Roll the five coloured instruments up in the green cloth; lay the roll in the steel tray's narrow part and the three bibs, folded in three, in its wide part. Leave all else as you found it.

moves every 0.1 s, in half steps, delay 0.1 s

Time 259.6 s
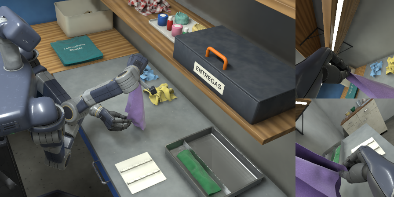C538 R492750523596523514515500401000t516540625i521551626m503547625r488547622l472548609e419760473 L502686535486571569455558432000t514456624i522451625m505452626r487453622l472451609e437713496

Rm502492496
hold
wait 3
Le497494490
Le490492483
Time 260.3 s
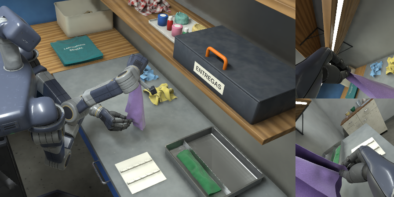C538 R492750523596523514515500401000t516541624i522552626m503545625r488547622l472548609e419760473 L502686535486571569455558432000t514456624i522451625m505452626r487453622l472451609e436712496

Le489490481
Le490492483
R499498498496496500500 L497500502500504500500
R501496497488492500500 L496500505499508498500e487506487
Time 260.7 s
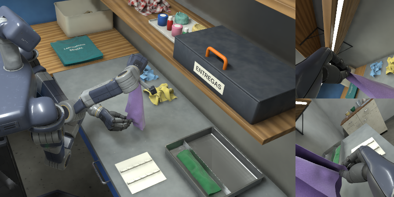C538 R492750523596524515515499401000t516541624i522552626m503545625r488547622l472548609e419760473 L502686535487571569455558432000t514456624i522451625m505452626r487454622l472451609e434711492

R503496494485488498500 L492502507498510497500e482512485
R505496492482486497500 L493502509497512495500
R505496492480484498500 L493502509497514495500
R508494493478484499500 L493502511497514495500
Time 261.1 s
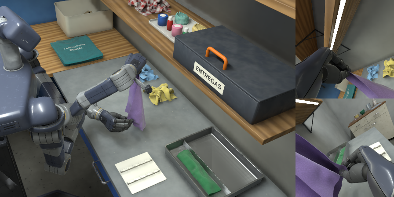C538 R494749522595525521525487404000t516541624i522552626m503546625r488547622l472548609e420762467 L501686537495572569451558435000t514456624i522452625m505451626r487453622l472451609e431714490

R508492493478484499500 L494504513497514495500
R508492493480484498500 L492504514499514494500
R508492493479484496500 L492502514499514494500
R507492491479486496500 L492502514497514495500
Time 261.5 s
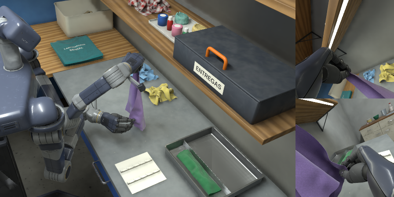C538 R496748520591528529537469413000t516542624i522552626m503546625r488547622l472548609e422764458 L501688540507574567446559440000t513456624i522452625m505451627r487453622l472451609e427720489

R508492490480486498500 L492502514497514495500
R509490492478484499500 L492502514497514495500
R509488492478484499500 L491504517497512495500
R509488492480484498500 L491504517496512493500
